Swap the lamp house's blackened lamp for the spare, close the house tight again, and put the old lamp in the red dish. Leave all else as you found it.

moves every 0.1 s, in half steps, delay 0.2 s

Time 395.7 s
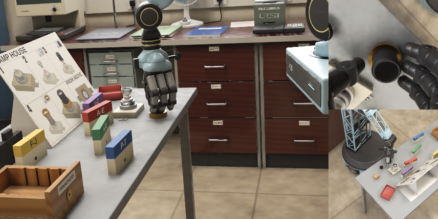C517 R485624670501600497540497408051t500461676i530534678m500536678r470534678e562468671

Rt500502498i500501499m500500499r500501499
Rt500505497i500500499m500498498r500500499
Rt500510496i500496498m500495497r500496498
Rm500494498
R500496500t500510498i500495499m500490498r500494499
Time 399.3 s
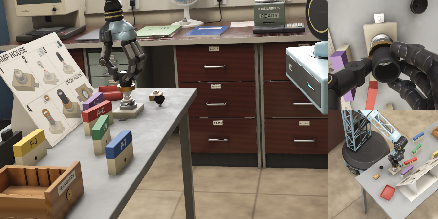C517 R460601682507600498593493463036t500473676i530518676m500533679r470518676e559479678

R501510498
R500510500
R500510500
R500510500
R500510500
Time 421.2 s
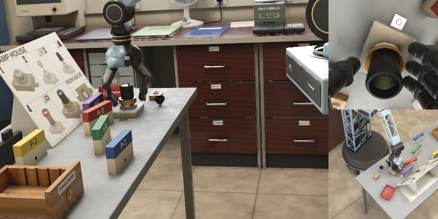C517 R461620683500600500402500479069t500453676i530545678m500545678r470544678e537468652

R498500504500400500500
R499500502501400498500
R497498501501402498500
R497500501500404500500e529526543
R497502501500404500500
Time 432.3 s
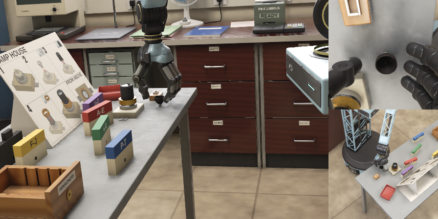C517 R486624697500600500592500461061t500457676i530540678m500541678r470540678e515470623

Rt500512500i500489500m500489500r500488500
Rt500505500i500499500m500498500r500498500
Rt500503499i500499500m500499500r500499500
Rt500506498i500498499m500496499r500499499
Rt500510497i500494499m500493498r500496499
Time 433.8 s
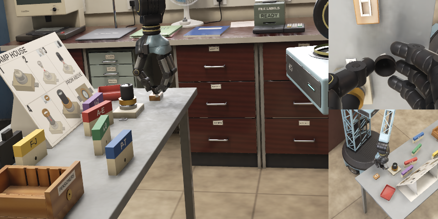C517 R484615699498600501595502468030t500475675i530518677m500529678r470519676e518466621

R415482576516420516500i500499500r500499500
R410486581522416514500e526518576
R409488582526416514500e526522576
R409484582529416514500
R413488580532418513500
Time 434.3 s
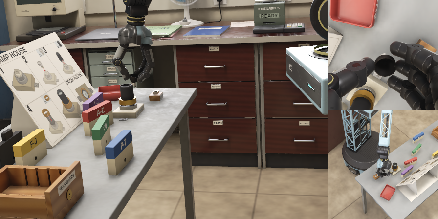C517 R463609717485599508594512532029t500475675i530518676m500529679r470518676e523468635

R422498571534418512500
R436510558535422510500
R455522539535430508500
R474530522533440507500
R491526509524456506500i500499500m500486496r500499500
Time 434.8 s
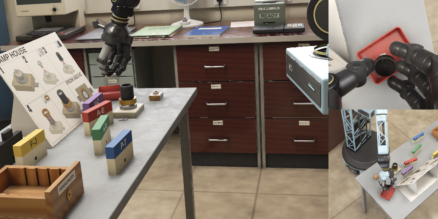C517 R442607736467593516545500589029t500475675i530517676m500529679r470518676e528477653

R499520502516474504500
R501512498508488502500
hold
hold
R500500500
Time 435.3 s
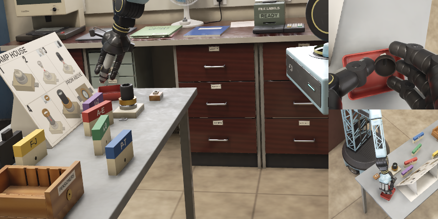C517 R438613739458588520512483598029t500475675i530516676m500528679r470517676e534480662

R498502499
R501508498
R501518498
R501530498
R501538498502500501500
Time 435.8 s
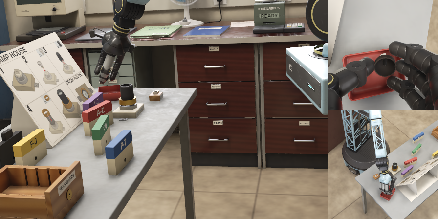C517 R438614739458588520512483598029t500475675i530516676m500528679r470517676e534481663

R501538498
R501534498
R500522500
R501512498
R501504498
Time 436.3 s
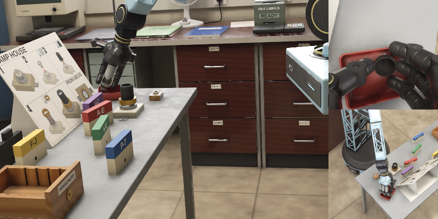C517 R438623739458588521512483598029t500475675i530516676m500528679r470517676e533485666

hold
R500502500
hold
Rt500506499m500489497
Rt500502499m500496499
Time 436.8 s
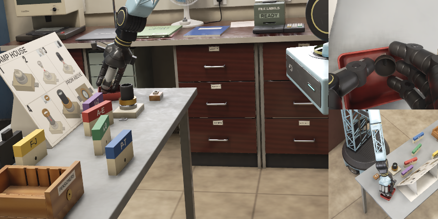C517 R438624739457588521512482598029t500475675i530516676m500528679r470517676e532486666

Rt500499500m500501500
Ri500501500r500501500
Rt500499500i500502500m500501500r500502500
Rt500499500
Rt500497500i500504500m500503500r500504500
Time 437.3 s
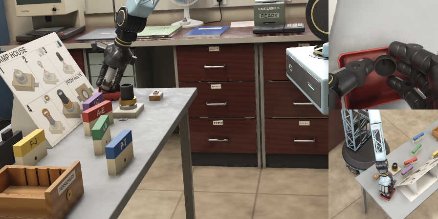C517 R438625739458588521512482598032t500474675i530517676m500530679r470518676e532486666

Rt500492500i500510501m500506500r500510501
R500498500t500489500i500515501m500508499r500514501
R500492500t500488500i500516501m500509499r500515501
R500482500t500488501i500515501m500510500r500515501
R501466498t500488501i500514501m500511500r500514501
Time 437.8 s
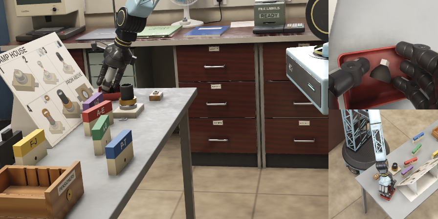C517 R438625739458588521512482598047t500466676i530529677m500537678r470529677e532486666

R504450497t500490500i500511500r500510500
R505434496m500504500r500506500
R509426491m500501500
R514420487m500499500
R518418485m500498500
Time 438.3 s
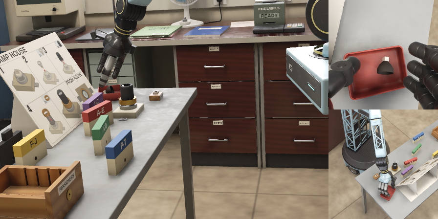C517 R439612738457588521512482598073t500452676i530546678m500548678r470545678e534480663

R519426483
R516438484
R513454489
R508470493
R502486496
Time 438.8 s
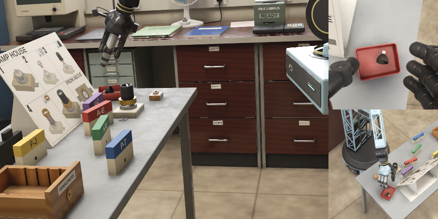C517 R443594734457588521512482598072t500451676i530547678m500547678r470546678e541466654

hold
hold
hold
hold
hold
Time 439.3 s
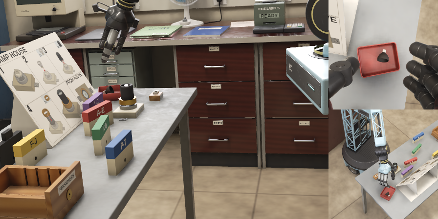C517 R444591734457588521512482598072t500451676i530547678m500547678r470546678e542464652

hold
hold
hold
hold
hold
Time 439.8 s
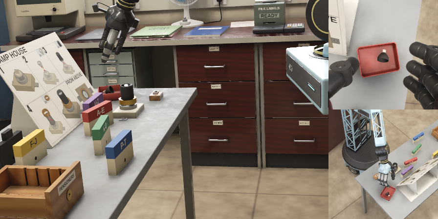C517 R444591733457588521512483598072t500451676i530547678m500547678r470546678e542464652

hold
hold
hold
hold
hold
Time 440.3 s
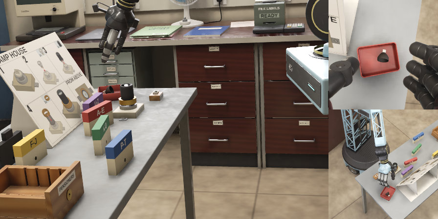C517 R444591733457588521512483598072t500451676i530547678m500547678r470546678e542464652

done
